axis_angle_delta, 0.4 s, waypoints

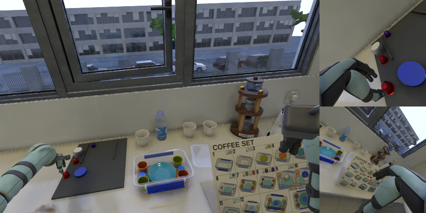R 363 -77 1212, 0 -1 -100, 100 0 0, 81, tips 13 -10 103, 18 89 104, 3 90 105. L 461 718 817, -1 0 -100, -66 -75 1, 30, tips 13 -18 105, 18 -60 106, 3 -60 105. Base. Camera 152 38 1394, 83 36 -43, 38 -92 -5

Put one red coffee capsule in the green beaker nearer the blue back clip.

right position: 0.0 0.0 0.0
left position: 0.1 -0.1 -3.5; rotation: 0.38 -0.93 -0.01 0.4; gripper: 3.5; thumb: 0.0 0.3 0.0; index: -0.1 -0.3 0.0; middle: 0.0 -0.3 0.0
base: 0.0 0.0 0.0
